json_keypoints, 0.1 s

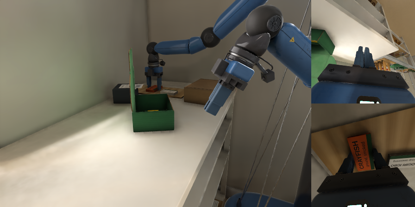R 603 -448 22, 0 0 -100, -90 44 0, 54. L 438 282 154, 48 4 -88, 0 100 4, 6. Base. Camera 563 789 342, 3 -95 -32, -100 -2 -3
{"right": {"points": [602.6, -447.7, 142.4, 636.3, -463.9, 22.5, 569.9, -431.1, 22.3]}, "left": {"points": [380.4, 277.0, 259.2, 437.7, 294.7, 154.4, 437.8, 268.4, 153.4]}, "base": [0.0, 0.0, 0.000]}

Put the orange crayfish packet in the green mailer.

{"right": {"points": [602.1, -445.8, 154.0, 635.0, -461.6, 34.1, 570.4, -429.7, 33.9]}, "left": {"points": [380.8, 276.8, 259.3, 438.1, 295.5, 154.6, 438.2, 267.3, 153.4]}, "base": [-0.1, 0.1, 0.000]}
